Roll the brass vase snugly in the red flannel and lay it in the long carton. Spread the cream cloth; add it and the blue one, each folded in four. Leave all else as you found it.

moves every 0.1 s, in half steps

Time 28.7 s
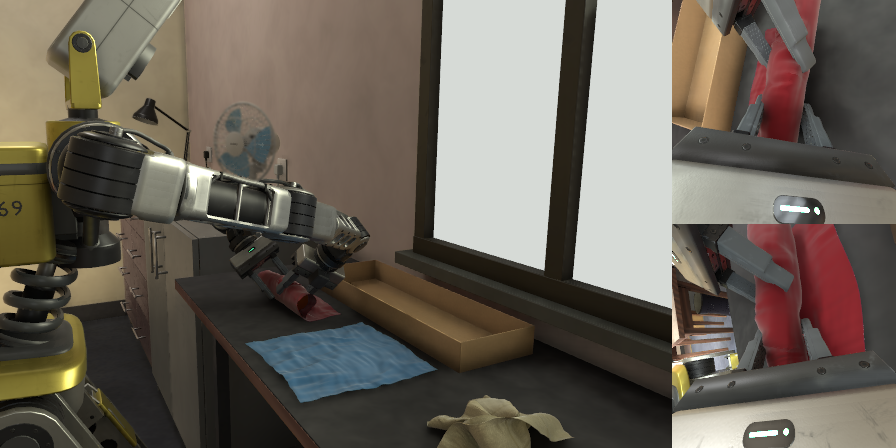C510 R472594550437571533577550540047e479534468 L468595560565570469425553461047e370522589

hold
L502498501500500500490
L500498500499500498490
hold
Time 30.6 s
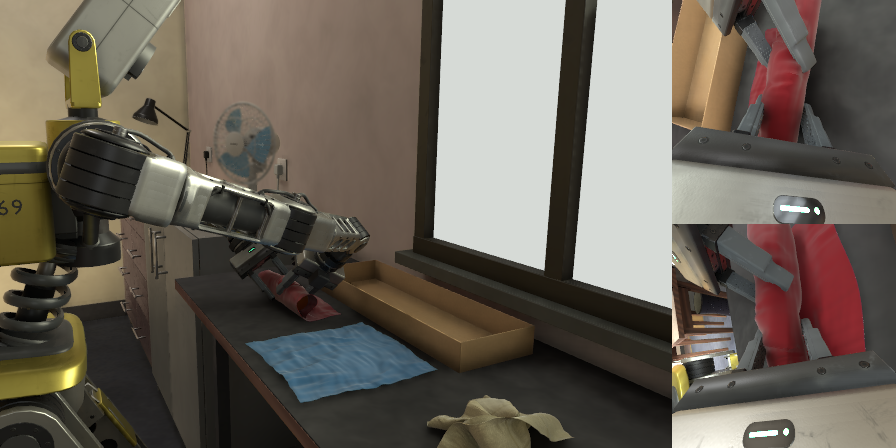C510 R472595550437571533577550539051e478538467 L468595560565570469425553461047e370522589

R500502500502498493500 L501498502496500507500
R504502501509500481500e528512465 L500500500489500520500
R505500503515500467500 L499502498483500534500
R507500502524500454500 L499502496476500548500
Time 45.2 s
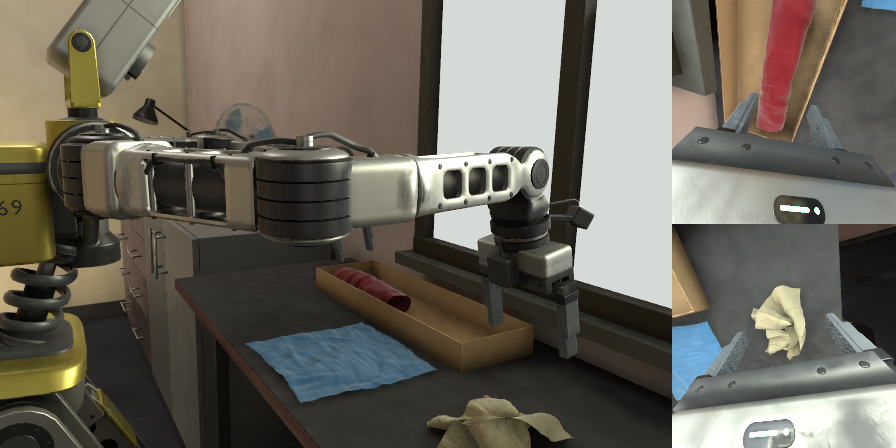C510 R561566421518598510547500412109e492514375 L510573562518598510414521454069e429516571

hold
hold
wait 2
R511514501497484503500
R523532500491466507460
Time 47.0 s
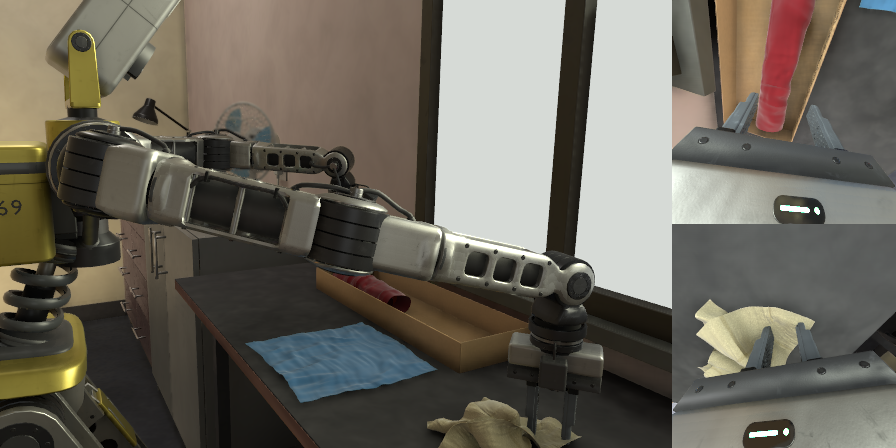C510 R570601420500600500592500460031e502529404 L510574562518598510414521453069e429516571

hold
R500504500498502501490
hold
R502504499500500500497
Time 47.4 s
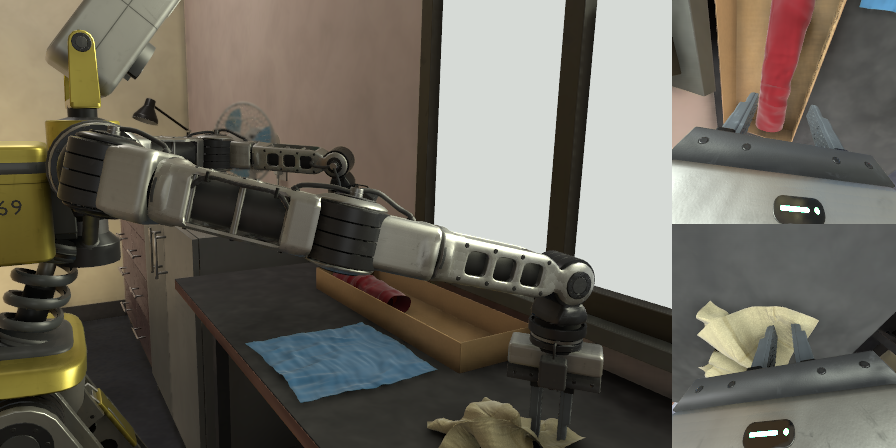C510 R570601420500600500591500459021e502529405 L510574562518598510414521453069e429516571

hold
R500504500500500500491
hold
R499504498500500500497
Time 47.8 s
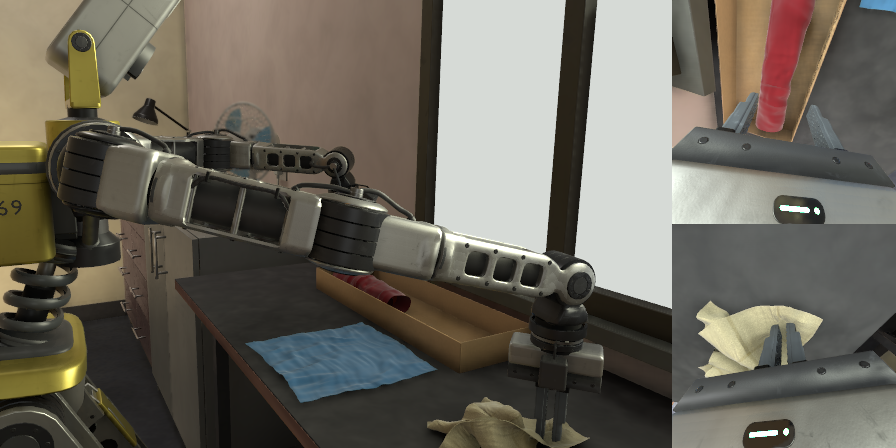C510 R570601421500600500592500460009e502529405 L510574562518598510414521453069e429516571

hold
R501504498500500500507
hold
hold
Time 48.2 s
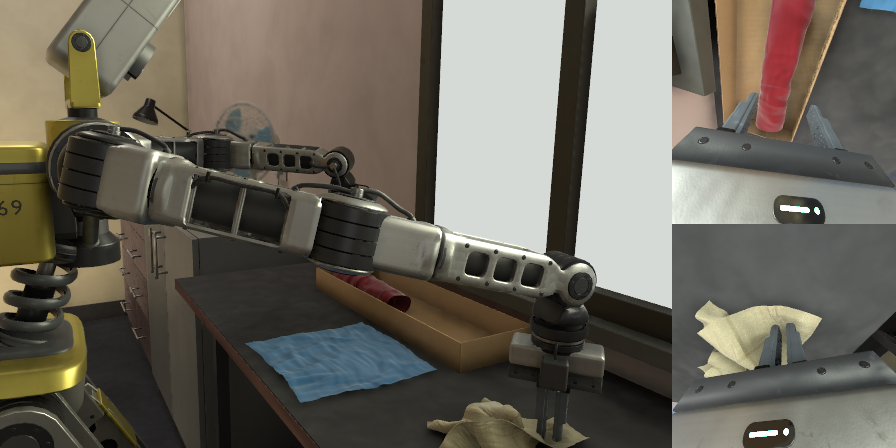C510 R570601420500600500592500460008e502529405 L510574562518598510414521453069e429516571

hold
R500504500500500500495
hold
hold
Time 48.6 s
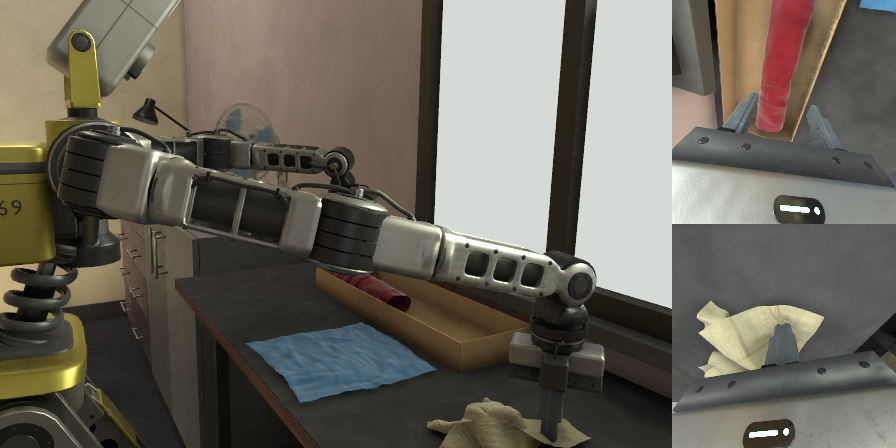C510 R570601421500600500592500460000e502529405 L510574562518598510414521453069e429516571

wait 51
R501502498
R505500496500500500520
R513494494
R515490494500500500534
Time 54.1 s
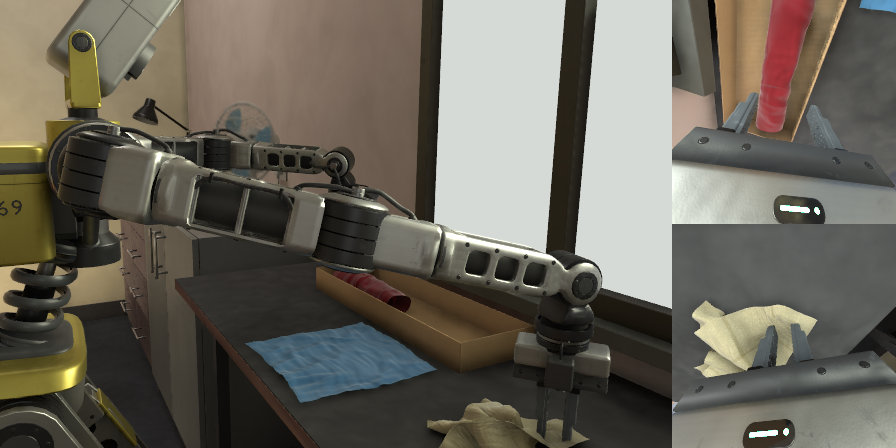C510 R572600420500600501592500460034e502529408 L510574562518598510414521453069e429516571

R513492496
R507500496e500504558
R500506500e499506527
R498510499e498504494
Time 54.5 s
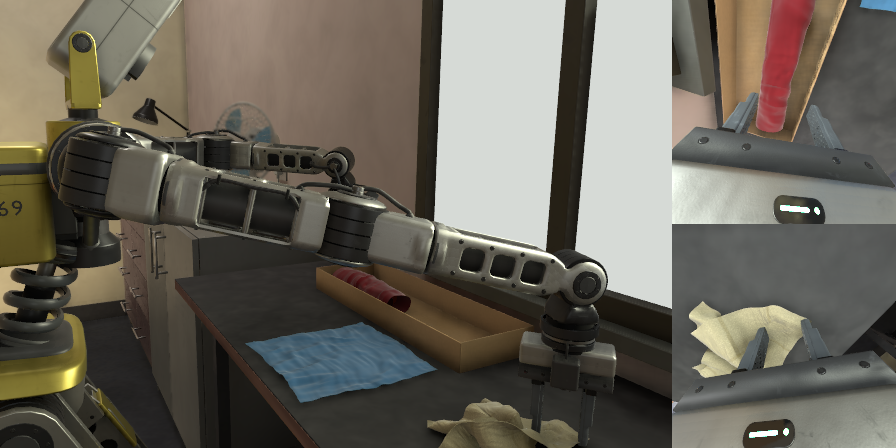C510 R573600419500600501592500460046e503530418 L510574562518598510414521453069e429516571

R498508499e499502488
Re500502492
R500504500
hold
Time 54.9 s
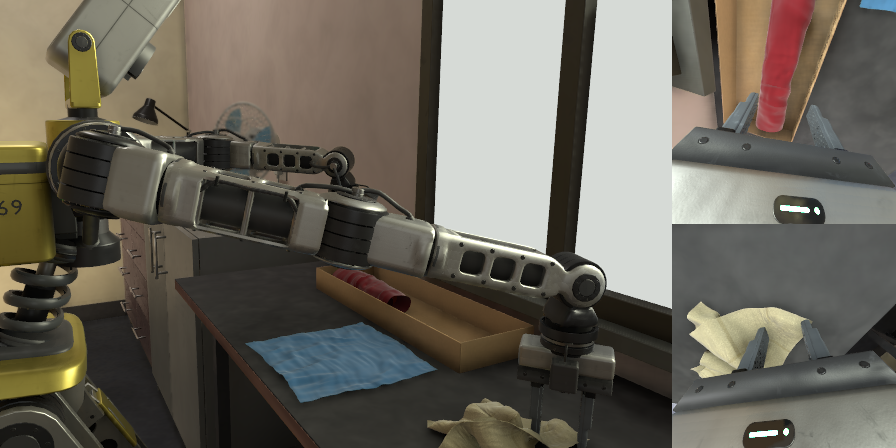C510 R573601419500600500592500460045e502530416 L510574562518598510414521453069e429516571

hold
R500504500498500501490
R500504500498500501490e499500496
R502504499500500500497e498498494
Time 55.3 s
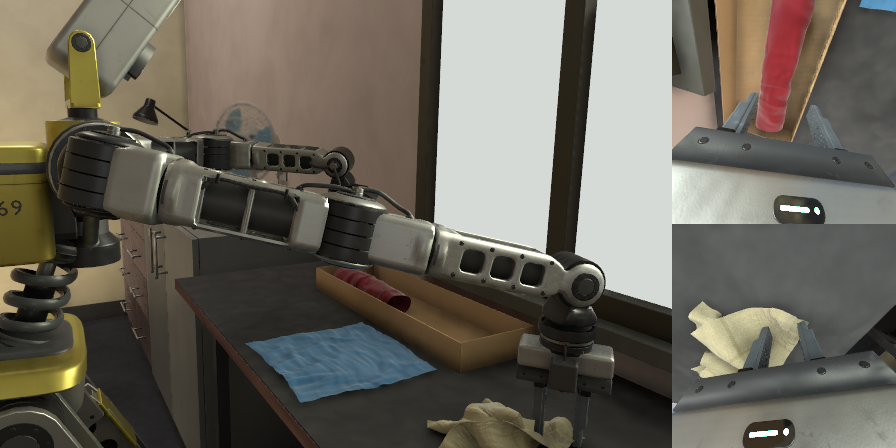C510 R573601419500600500592500460035e502530417 L510574562518598510414521453069e429516571

Re497500497
hold
hold
R500504500500500500490
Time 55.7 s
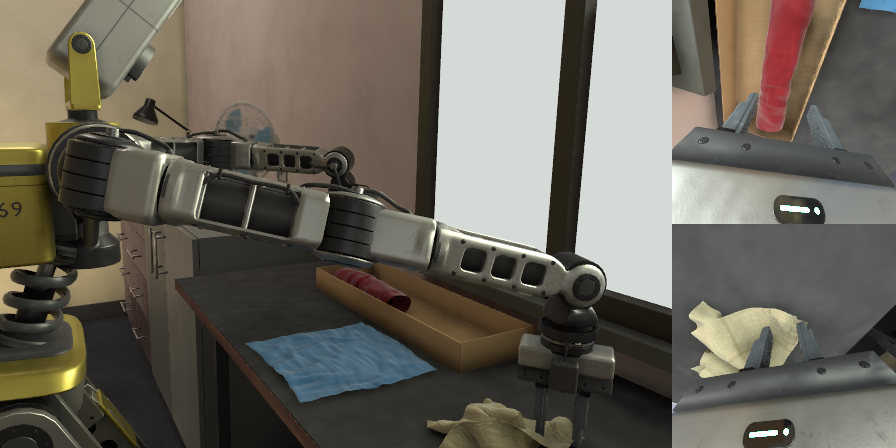C510 R573601419500600500592500460024e503530416 L510574562518598510414521453069e429517571

R500504500500500500490
R502504499499500498493
Re499502498
hold
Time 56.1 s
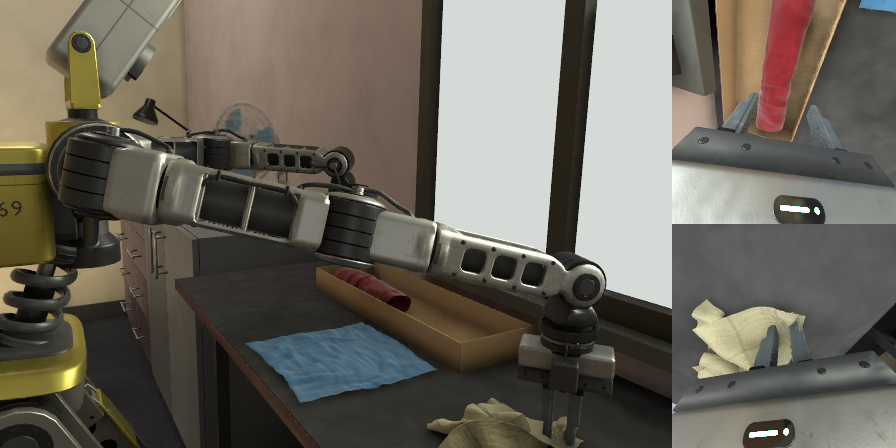C510 R573601419500600500592500460017e503530416 L510573562518598510414521453069e429516571

hold
R500504500
R500504500500500500492
R500504500500500500492
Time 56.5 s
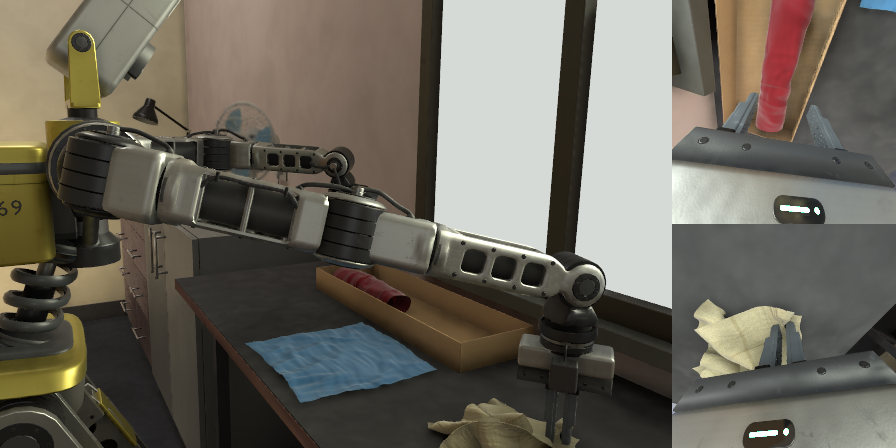C510 R573601419500600500592500460008e503530415 L510574562518598510414521453069e429516571

R500504500500500500497
hold
hold
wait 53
R504486499 L499492482493500498500
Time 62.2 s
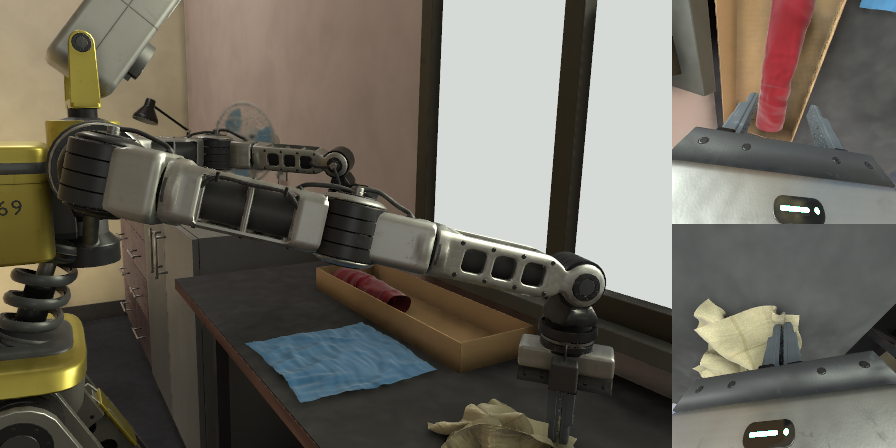C510 R573601419500600500592500460002e503530415 L510574562518598510414521453069e429516571

R504466499 L497482461486502494506
R497450503 L495474445481502491500
R487446504501498498500 L493470438476502490500
R483446507501496498500 L492468434474502491507
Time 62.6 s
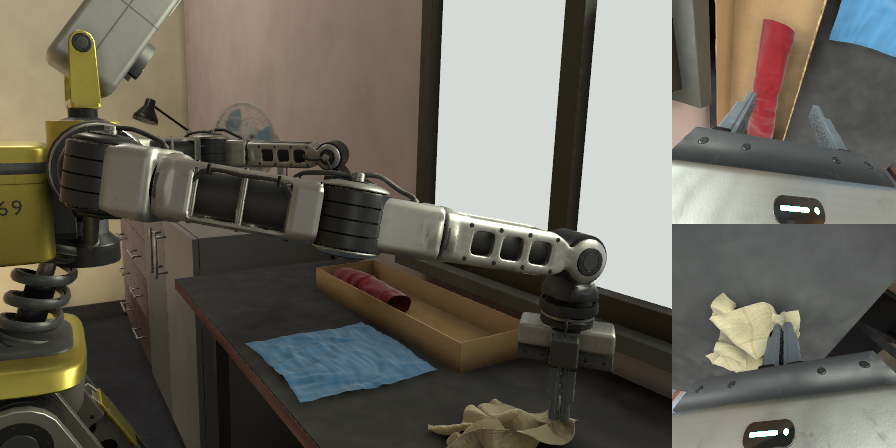C510 R573593420500600500592500460002e502524403 L509569553523597499414520452075e426516574

R474444510501494496500 L490464428472502489500
R457440518504490493500e478474415 L491460415469504486500
R443438520506488492500 L488454408465504485507e481504514
R430434526506486490500 L486446394458504485500e484508511
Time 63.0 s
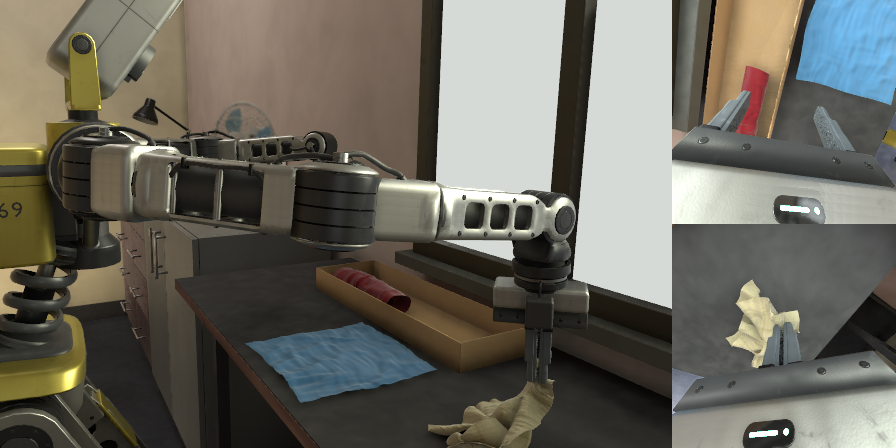C510 R564579422506600503594495466002e498518386 L507560534533591474415516450089e422517576

R420428533505484488500 L485438382454506484507
R414426535505482488500 L483438376451506483500
R414424535505480488500 L483434376451506483504
R414424535505480488500 L483434376451506483500
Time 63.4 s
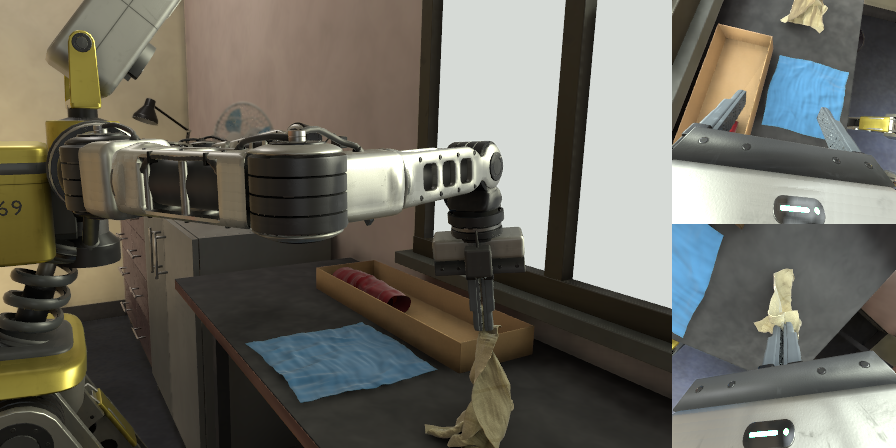C510 R546563429515599507597487478002e489512372 L503546508542572444415510448100e421522577

R412424535504480486500 L483432376451508483500
R416422534504482486500 L483434380452508485500
R420420533502482487500 L483436390454508486500
R433410527502482487500 L486450413463506488500
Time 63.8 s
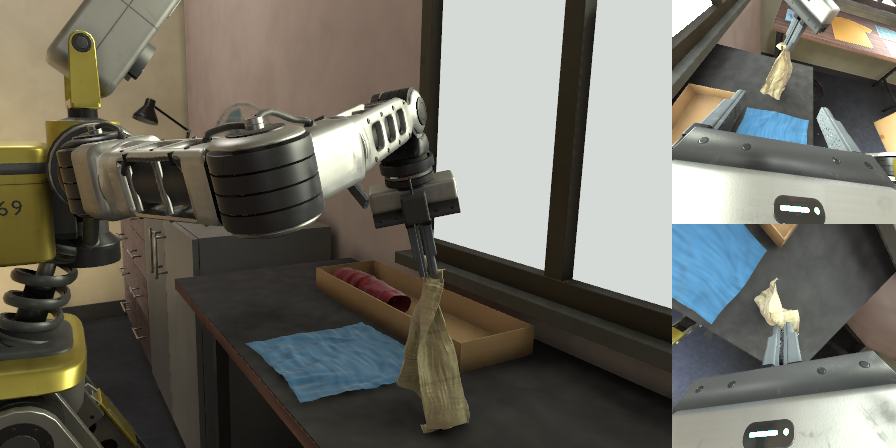C510 R528547436525596512597476490002e484510365 L500532482545543422413502451100e425529573

R448400523502482487500 L489464441474504491500
R460390520501484489500 L493482469486502496500
R469386517500486492500 L499494490
R475394513500490494500
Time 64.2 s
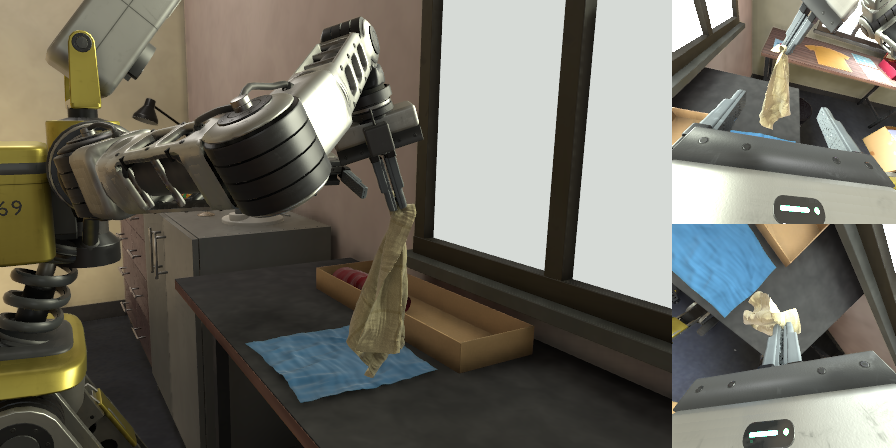C510 R519524440532593517595468500002e485504368 L498527474545531416412500453100e427532571

R478406510e511456526
R483434507e507466519
R491464505
R499486502
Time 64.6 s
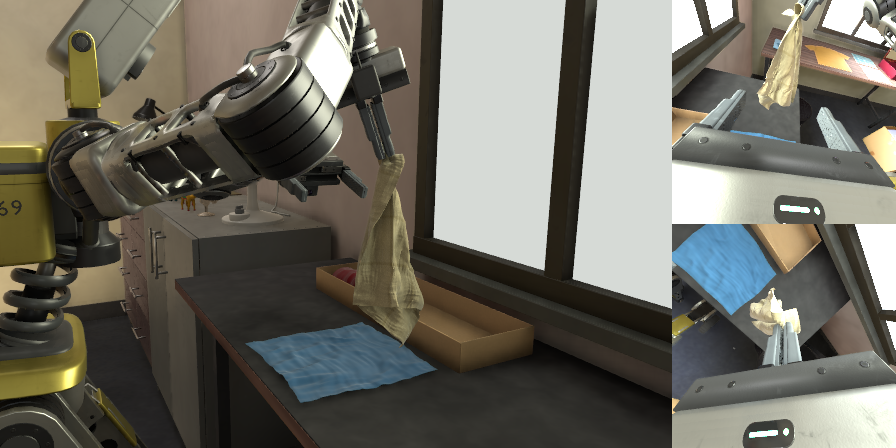C510 R515509441533593518594466502002e487497372 L498527474545531416412500453100e427532570

hold
hold
hold
hold
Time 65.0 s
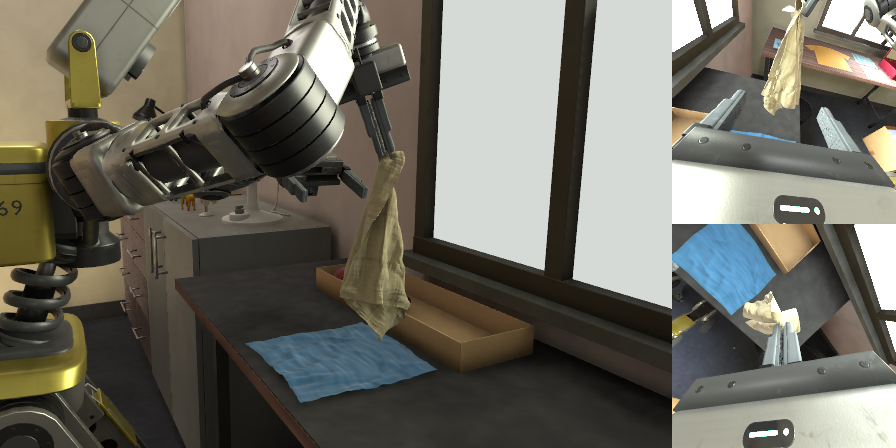C510 R515508441533593518594466502002e487497372 L498527474545531416412500453100e427532571

hold
hold
hold
hold
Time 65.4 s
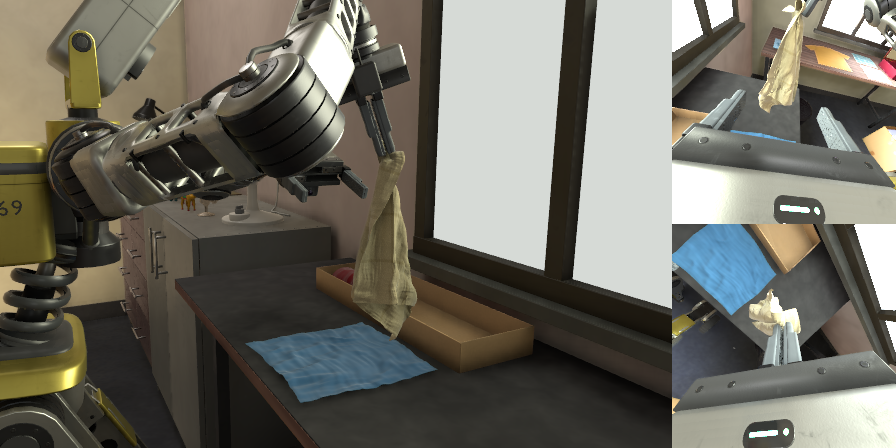C510 R515508441533593518594466502002e487497372 L498527474545531416412500453100e427532571

hold
hold
hold
hold
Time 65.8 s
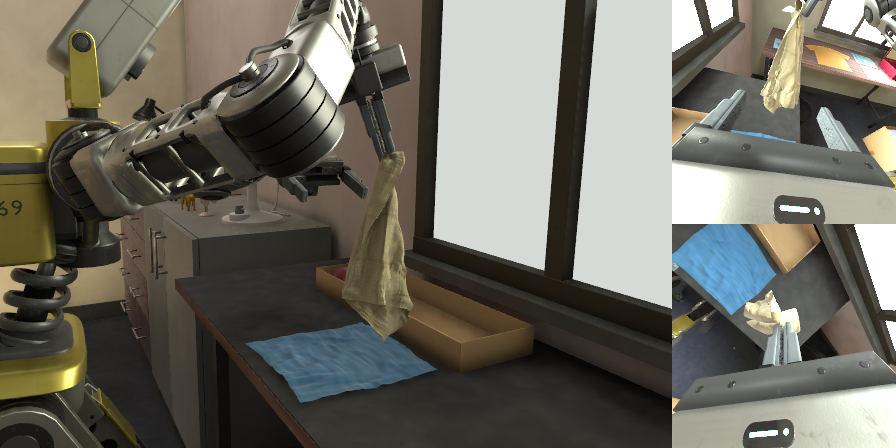C510 R515508441533593518594466502002e487497372 L498527474545531416412500453100e427532571

hold
hold
hold
hold
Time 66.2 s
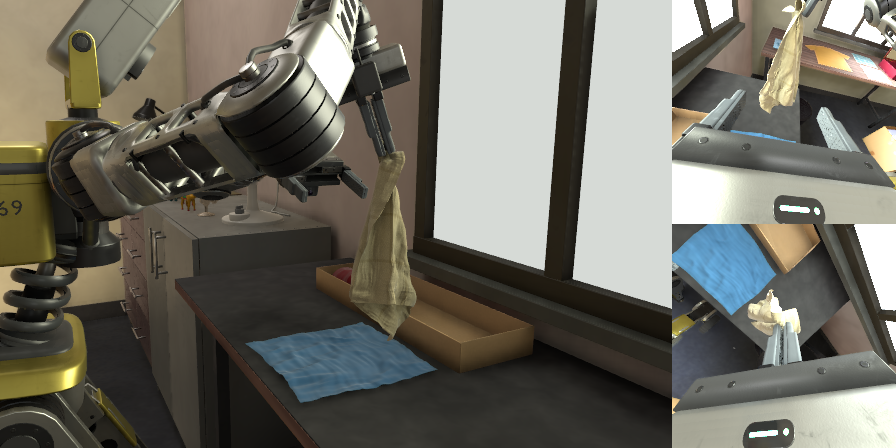C510 R515508441533593518594466502002e487497372 L498527474545531416412500453100e427532571

hold
hold
hold
hold
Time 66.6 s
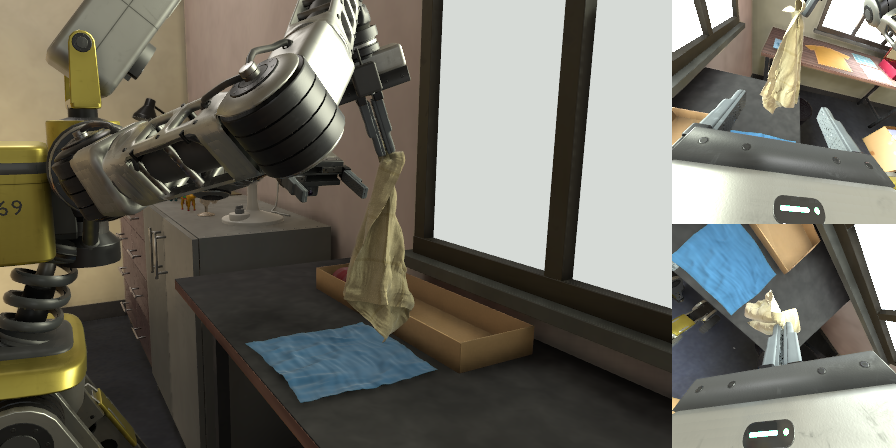C510 R515508441533593518594466502002e487497372 L498527474545531416412500453100e427532571

hold
hold
hold
hold
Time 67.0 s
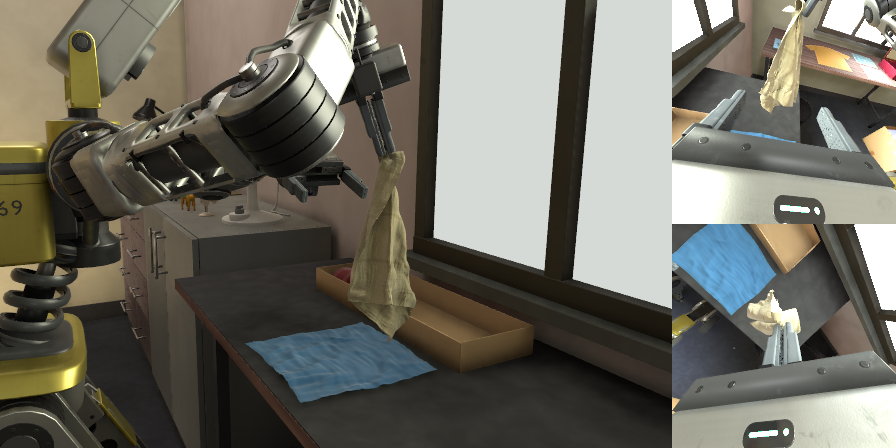C510 R515508441533593518594466502002e487497372 L498527474545531416412500453100e427532571

hold
hold
hold
hold
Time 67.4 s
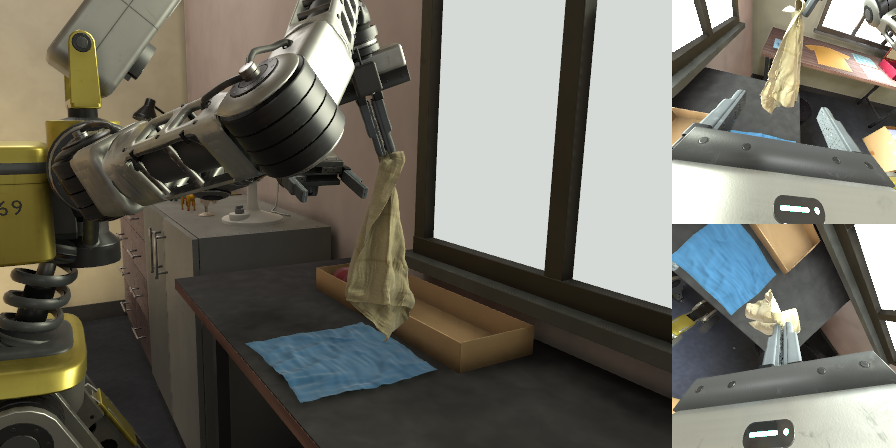C510 R515508441533593518594466502002e487497372 L498527474545531416412500453100e427532571

hold
hold
hold
hold
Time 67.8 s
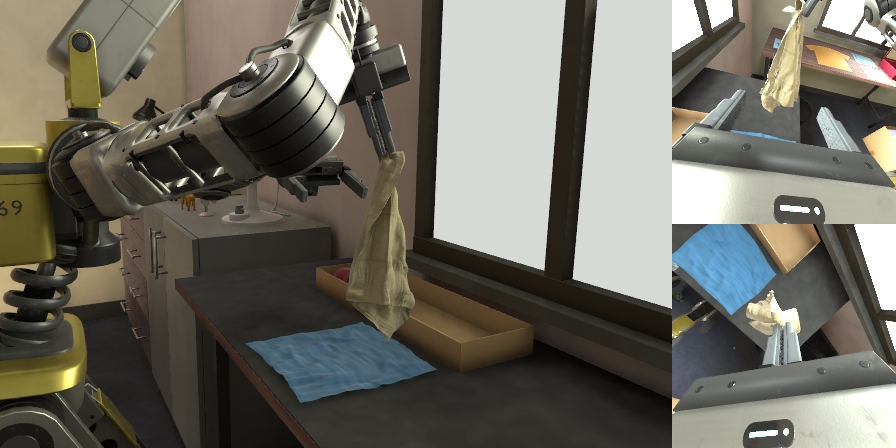C510 R515508441533593518594466502002e487497372 L498527474545531416412500453100e427532571

hold
hold
hold
hold
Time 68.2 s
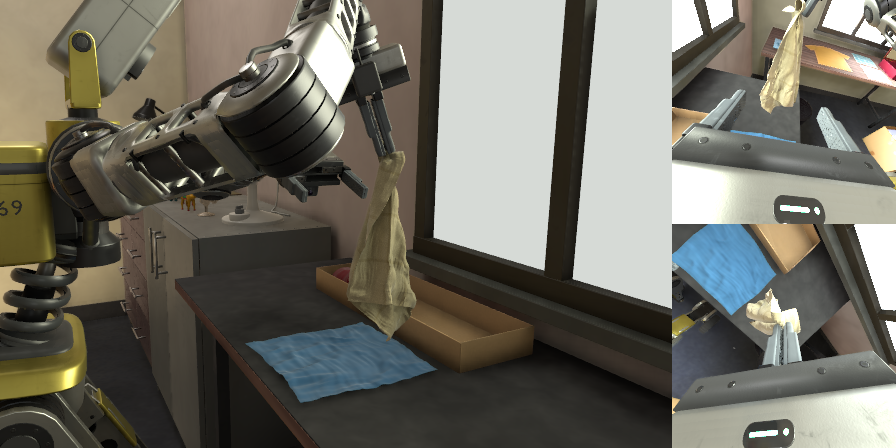C510 R515508441533593518594466502002e487497372 L498527474545531416412500453100e427532571

hold
hold
hold
hold
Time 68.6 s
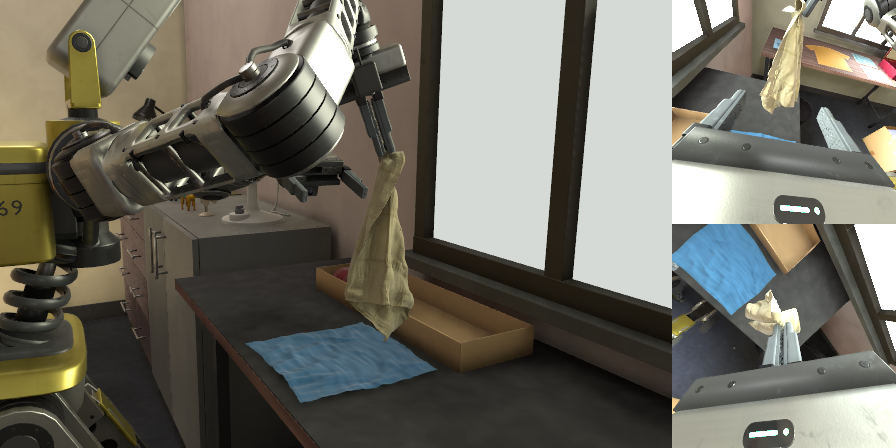C510 R515508441533593518594466502002e487497372 L498527474545531416412500453100e427532571

hold
hold
hold
hold
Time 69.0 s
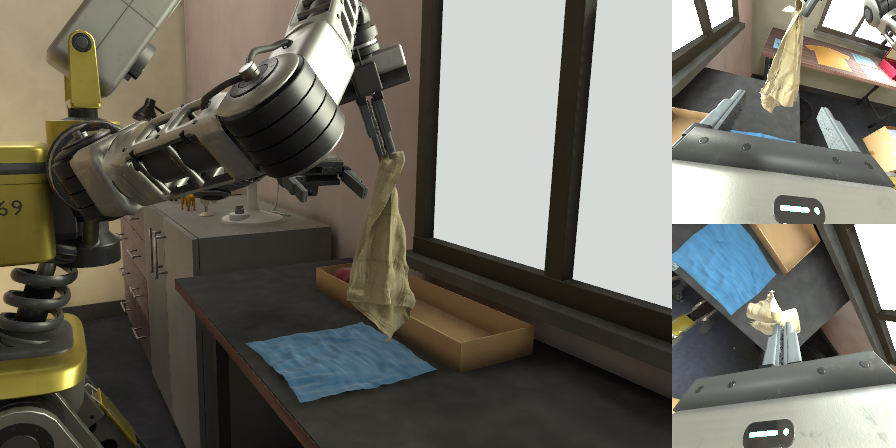C510 R515508441533593518594466502002e487497372 L498527474545531416412500453100e427532571

hold
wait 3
R500500500499498498500
R500500500497490497500
R500500500493478496500
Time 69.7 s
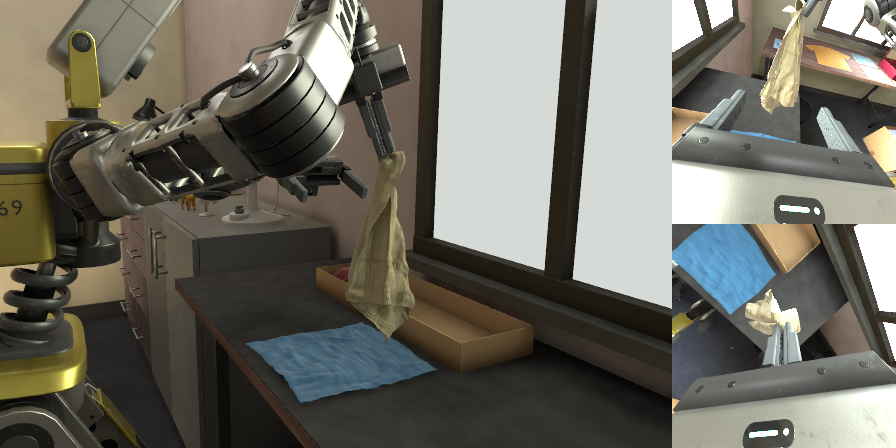C510 R515508441533593518594465505002e487497372 L498527474545531416412500453100e427532571

R500500500486460494500
R500500500480446489500
R500500500478436488500
R500500500476432488500
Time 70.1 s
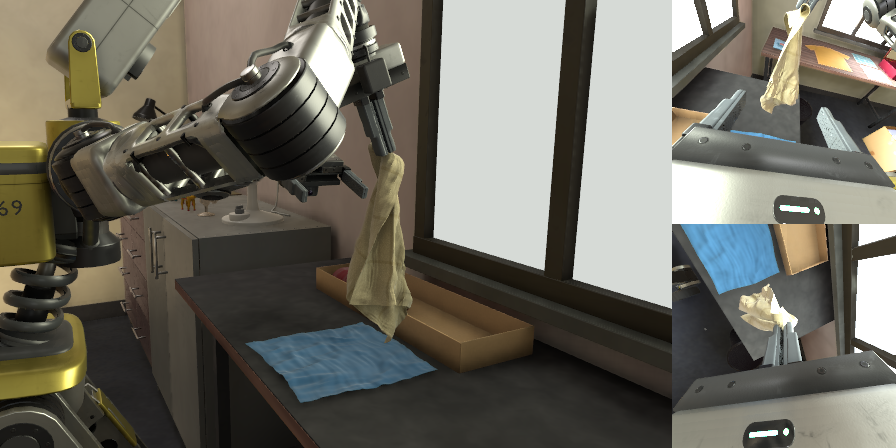C510 R515508441533593518585462537002e487498372 L498527474545531416412500453100e427532571

R500500500476432488500
R500500500478436488500
R500500500480450489500
R500500500486466494500
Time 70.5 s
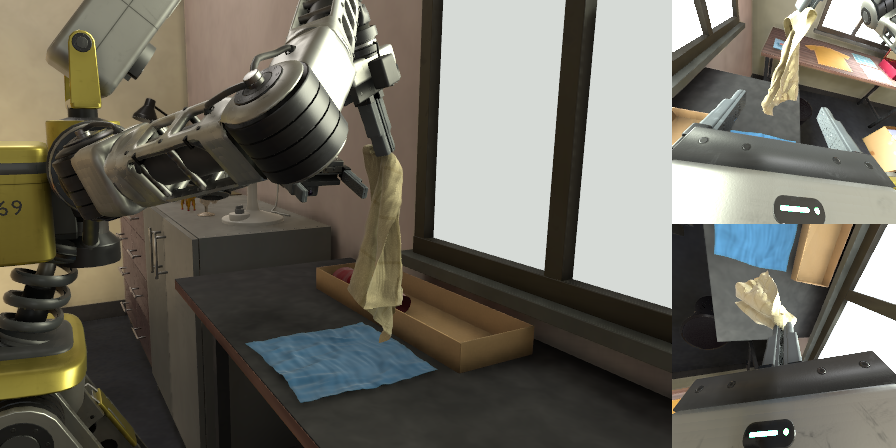C510 R515508441533593518550467580002e488498373 L498527474545531416412500453100e427532571

R500500500493482498500
hold
R500500500500498500500
hold
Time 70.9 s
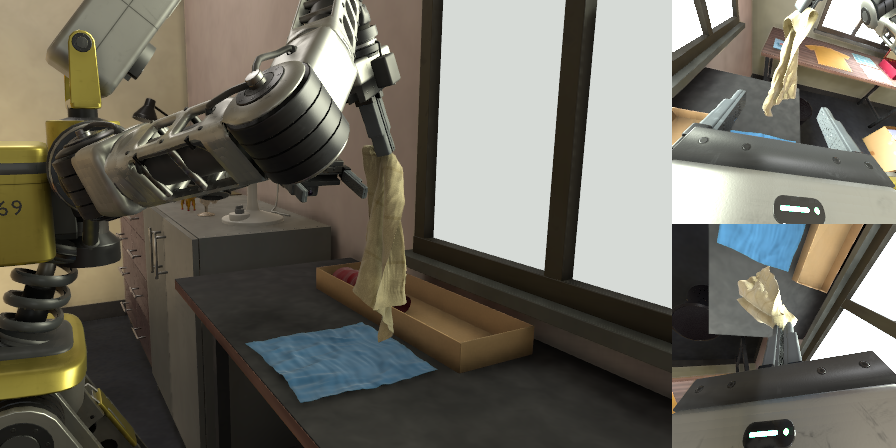C510 R515508441533593518543469585002e488498373 L498527474545531416412500453100e427532571

hold
hold
hold
hold
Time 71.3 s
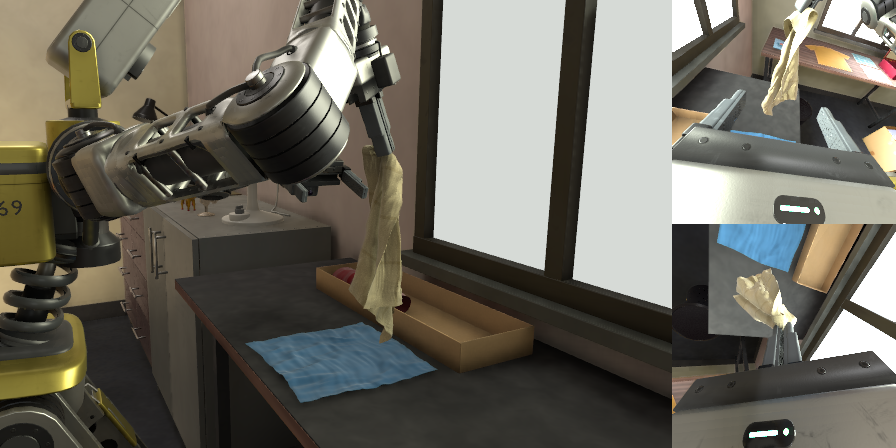C510 R515508441533593518543469585002e488498373 L498527474545531416412500453100e427532571

hold
hold
hold
hold
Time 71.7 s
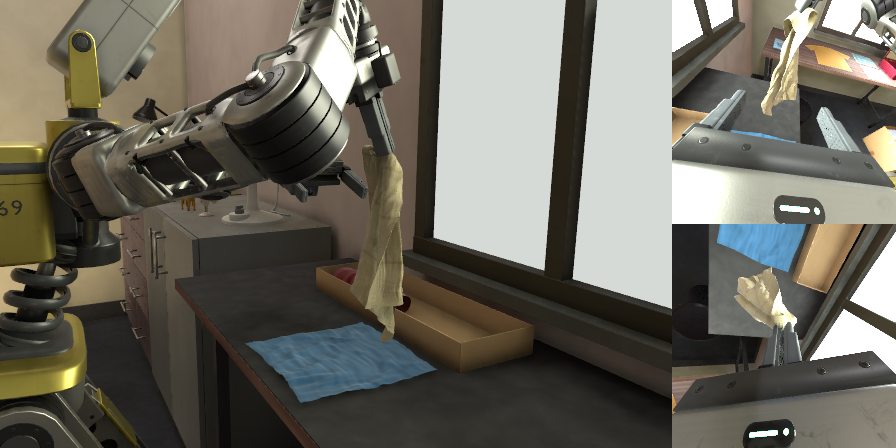C510 R515508441533593518543469585002e488498373 L498527474545531416412500453100e427532571

hold
hold
hold
hold
L506512492504504501500
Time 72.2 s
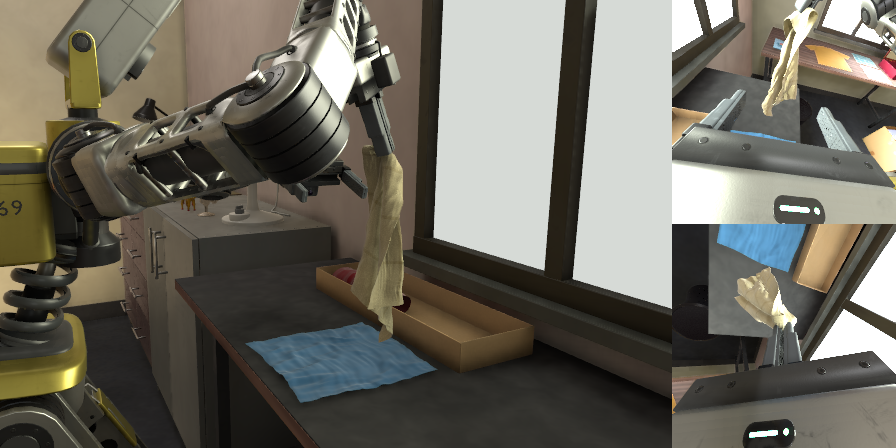C510 R515508441533593518543469585002e488498373 L498527474545531416412500453100e427532571

L512530484511506503477
L523552473519512507500
L531568464524516512460
L536574457526516511469
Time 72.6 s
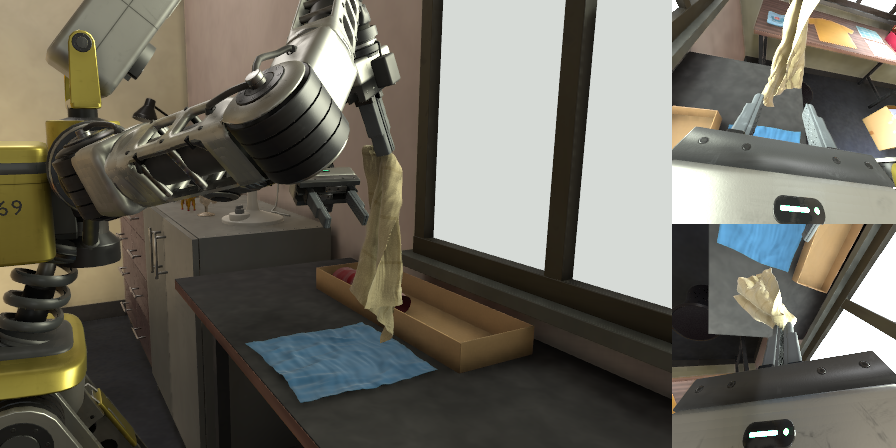C510 R515508441533593518543469585002e488498373 L504539468534546418408500462046e434532563

L536570452526516509473
L533554449519512507500
L528536444512506505500
L522522444
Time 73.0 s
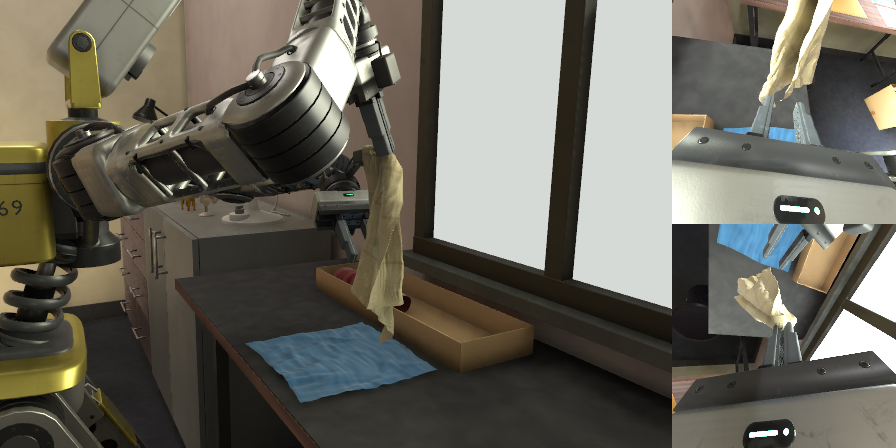C510 R515508441533593517543469585002e488498373 L511550456525557422405500469028e444530549

L516512448502500499494
L512506463
L509502479
L504500491
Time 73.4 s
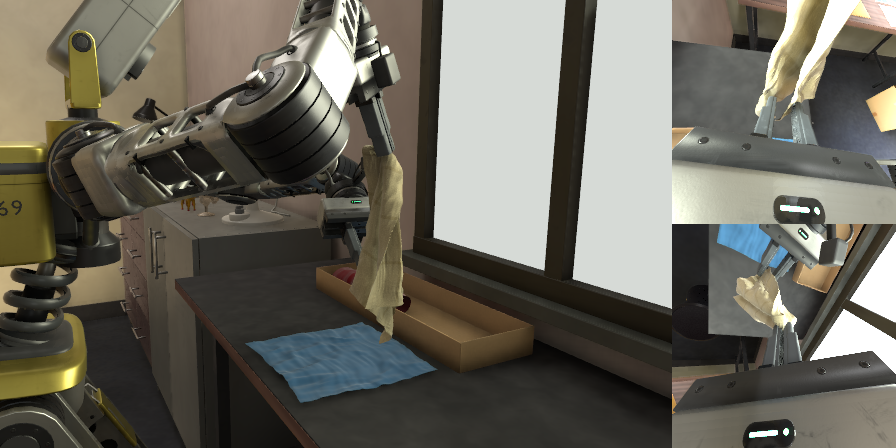C510 R515508441533593518543469585002e488498373 L513551449525557422405500469022e447530542

hold
hold
L501500502500500500488
hold
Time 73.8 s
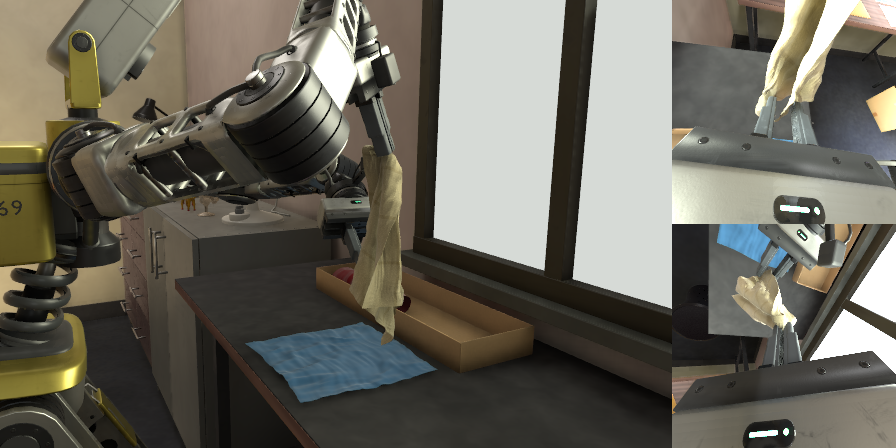C510 R515508441533593518543469585002e488498373 L513551449526557422405500469011e448530541

hold
L500500500
L500500500500500500490
hold
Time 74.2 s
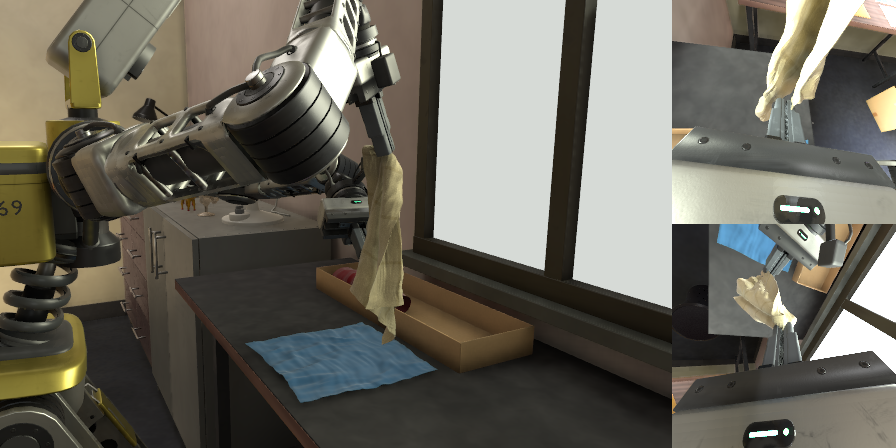C510 R515508441533593518543469585002e488498373 L513551449526557422405500469002e448530541

hold
hold
hold
hold
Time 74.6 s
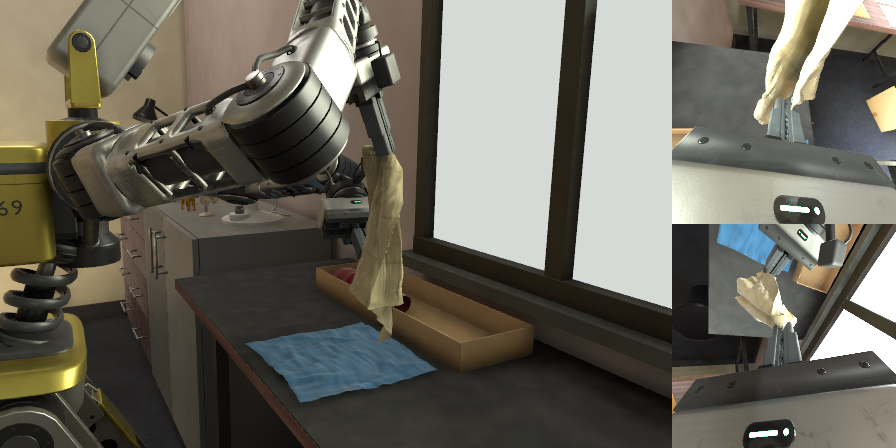C510 R515508441533593518543469585002e488498373 L513551449526557422405500469002e448530541

hold
hold
hold
hold
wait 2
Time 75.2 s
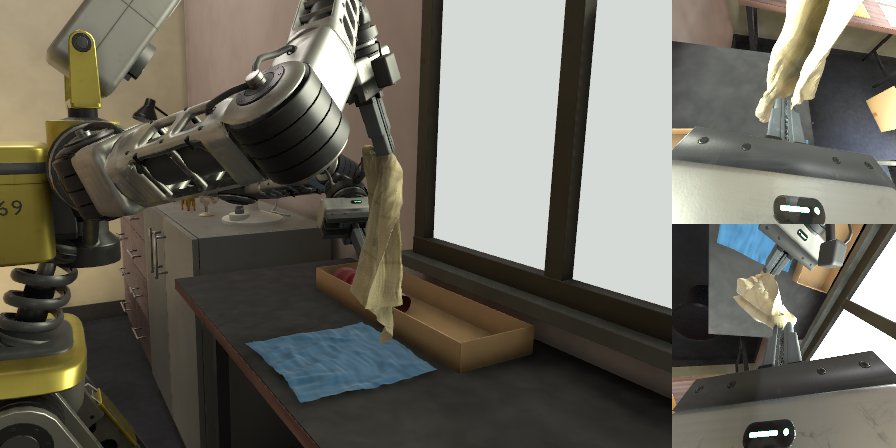C510 R515508441533593518543469585002e488498373 L513551449526557422405500469002e448530541

L500500500500500500513
L499500502
L498498507500500500516
R500500500499498498500 L494496523
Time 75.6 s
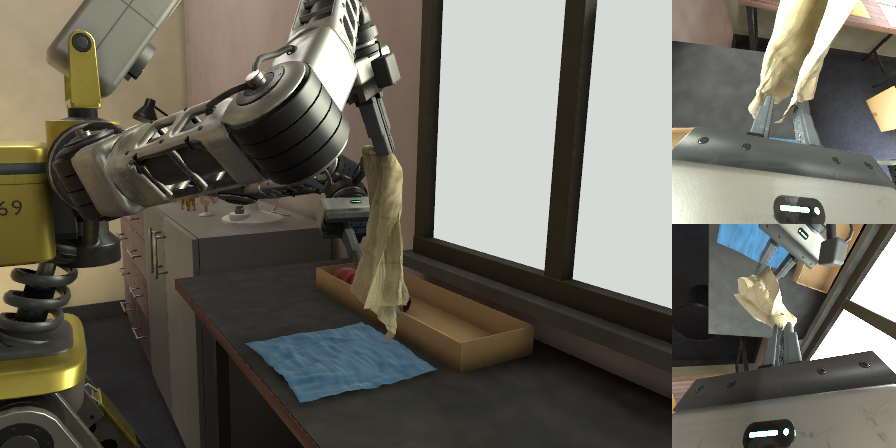C510 R515508441533593518543469585002e488498373 L513551450526557422405500469031e447530542

R500500500498494499500 L488494537500500500506
R500498500495484497500e498496499 L485494548
R500498500490474494500 L483494549500500500503
R500500500488464493500 L488494537
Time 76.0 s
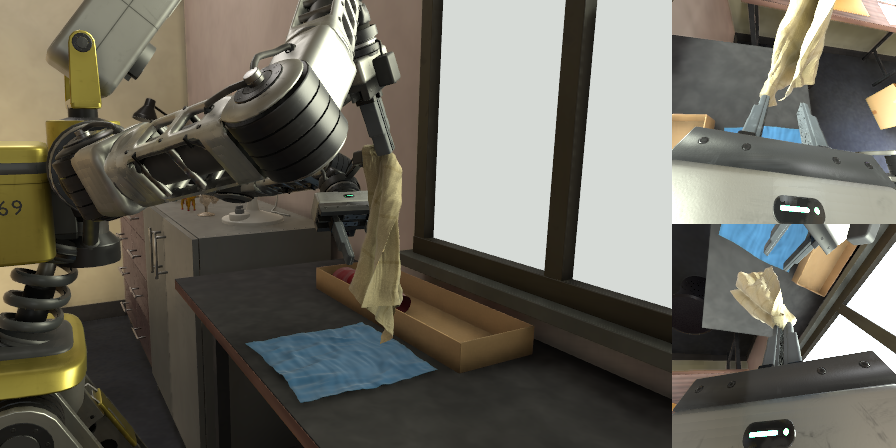C510 R515508441533593518532471590002e488498373 L510550459526557422405501469040e443530550

R500500500485456492500 L492496523
R500500500485460492500
R500500500488468493500 L499500502
R500500500493478496500
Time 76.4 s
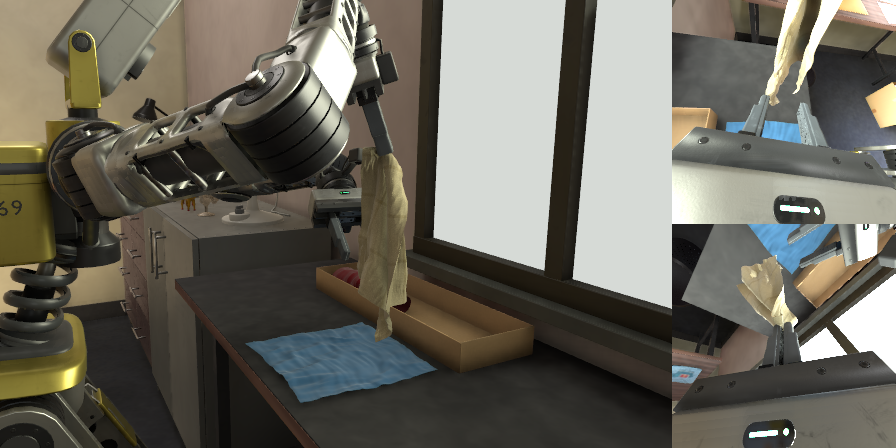C510 R515508441533593518504480598002e488498373 L509549462526557422405501469040e442530553

R500500500496488499500
hold
R500500500
hold
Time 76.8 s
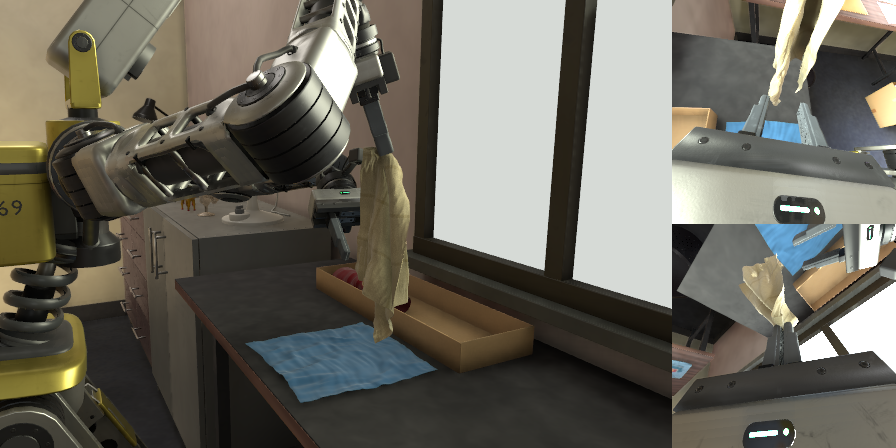C510 R515508441533593518498482598002e488498373 L509549462526557422405500469040e442530553

L500500500
hold
hold
hold
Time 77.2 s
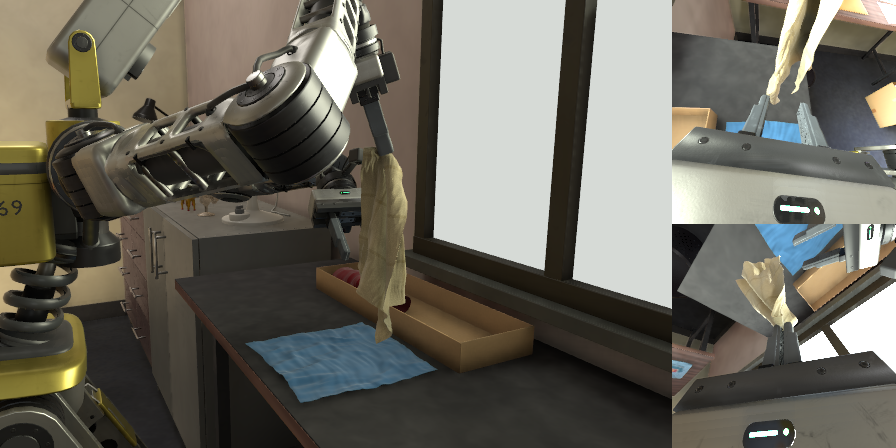C510 R515508441533593518498482598002e488498373 L509549462526557422405500469040e442530552

hold
hold
hold
hold
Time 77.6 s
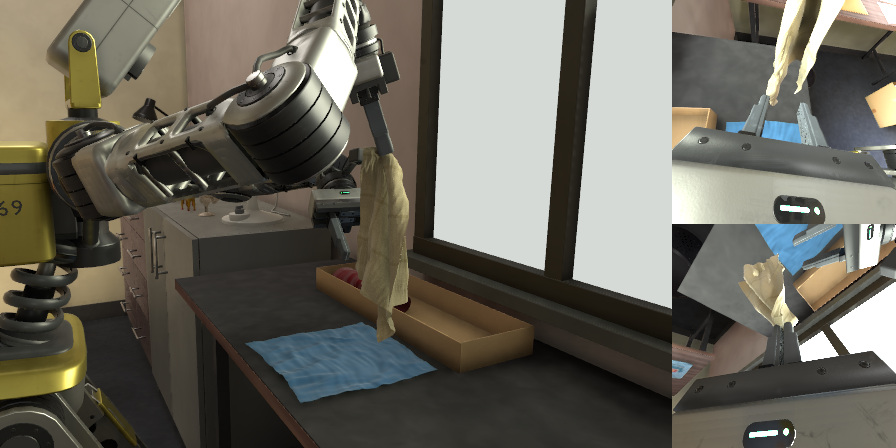C510 R515508441533593518498482598002e488498373 L509549462526557422405500469040e442530553

hold
hold
hold
hold
